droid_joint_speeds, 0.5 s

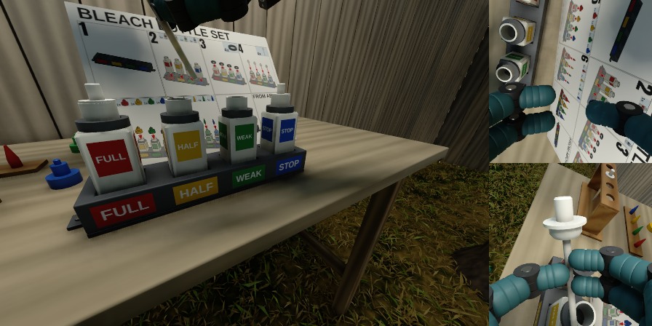R joints 106 60 -67 118 132 -45 15, 359 71 199, -32 78 -53, 71 57 41, 0, tips 0 -10 129, 12 7 130, -12 8 130. L joints 134 57 -75 84 -67 105 101, 518 121 290, -1 -1 -100, 76 65 -1, 22, tips 0 20 130, 12 -19 131, -12 -19 131. Torso joints 390. Base. Head 0 25. Camera 189 0 148, 91 0 -42, 0 -100 0

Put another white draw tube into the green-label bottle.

[-0.47, 0.01, 0.36, -0.28, 0.43, -0.16, -0.09, 1.00, 0.000, 0.000, 0.000, 0.000, 0.000, 0.000, 0.000, 0.000, 0.000, 0.02, -0.02, 0.00, 0.01, 0.01, 0.00, 0.03, 0.82, 0.000, 0.000, 0.000, 0.000, 0.000, 0.000, 0.000, 0.000, 0.000, -0.002, 0.000, 0.000, 0.000, 0.00, 0.00]
